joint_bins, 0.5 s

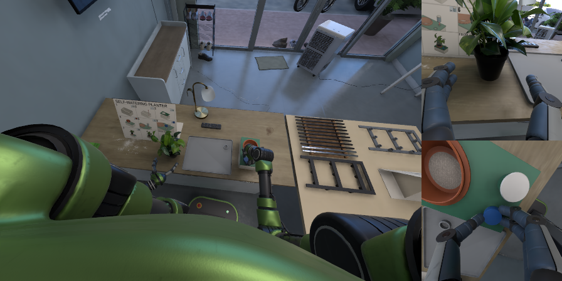R joints -6 -10 104 19 -58 150, 452 -149 98, 0 0 -100, -85 -53 0, 23, tips 0 -20 144, 12 20 146, -12 19 146. L joints 80 -16 77 63 -110 -28, 333 358 80, 97 0 -26, 0 -100 0, 125, tips 0 71 146, 12 -70 147, -12 -70 146. Torso joints 719. Base. Head 11 62. Camera 93 13 956, 46 9 -88, 19 -98 0

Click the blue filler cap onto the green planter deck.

128 128 132 127 124 129 16 128 128 128 128 128 128 128 128 128 128 128 127 128 128 128 251 128 128 128 128 128 128 128 128 128 128 128 128 128 128 128
